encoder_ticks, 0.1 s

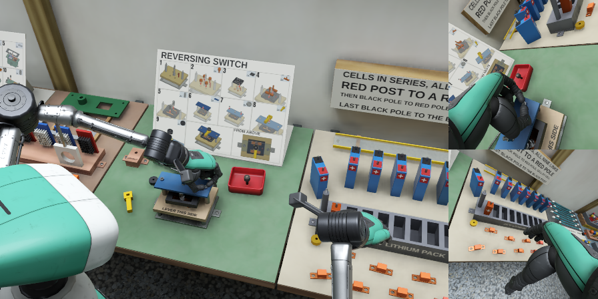R joints 73 65 -39 109 -113 89 -147, 535 -308 1069, 0 0 -100, 100 0 0, 96, tips 15 -12 123, 21 106 124, 4 106 125, -13 107 122, -28 104 102. L joints 130 47 -125 114 72 -48 61, 532 125 946, -1 0 -100, -97 26 1, 0, tips 18 -35 106, 19 -55 108, 6 -45 62, -10 -42 56, -22 -42 51. Torso joints 224. Base. Camera -41 -550 1926, 50 52 -69, 68 -73 -5
2881,2788,1608,3285,757,3064,373,96,15,-12,123,21,106,124,4,106,125,-13,107,122,-28,104,102,3523,2581,623,3345,2868,1499,2739,0,18,-35,106,19,-55,108,6,-45,62,-10,-42,56,-22,-42,51,224,0,0,2048

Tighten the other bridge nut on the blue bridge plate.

2880,2789,1608,3284,758,3063,372,96,15,-12,123,21,106,124,4,106,125,-13,107,122,-28,104,102,3518,2585,626,3340,2880,1517,2702,0,20,-51,97,22,-41,98,7,-44,63,-11,-42,57,-21,-42,51,224,0,0,2048
